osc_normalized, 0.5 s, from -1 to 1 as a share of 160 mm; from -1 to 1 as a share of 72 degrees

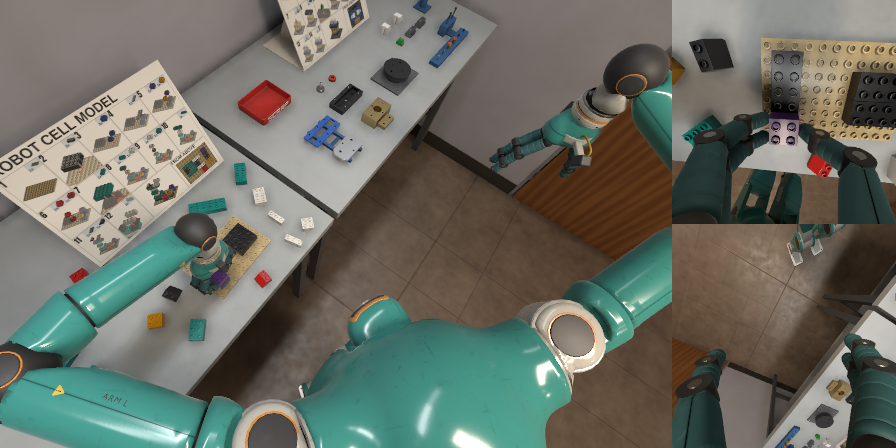R 334 -383 344, 1 0 -100, 40 92 0, 126, tips 0 -75 146, 12 74 147, -12 74 147. L 391 282 52, -2 2 -100, 61 -79 -3, 30, tips 0 24 145, 12 -23 147, -12 -23 147. Base. Camera 96 189 875, 38 -24 -89, -32 -94 12

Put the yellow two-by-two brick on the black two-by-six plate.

[0.000, 0.000, 0.000, 0.000, 0.000, 0.000, -1.00, 0.000, 0.000, 0.000, 0.000, 0.000, 0.000, 0.000, 0.000, 0.000, -0.104, 0.326, 0.222, -0.001, -0.013, 0.205, 0.07, 0.000, 0.089, 0.008, 0.000, -0.079, 0.001, 0.000, -0.085, 0.001, 0.000, 0.000, 0.000]
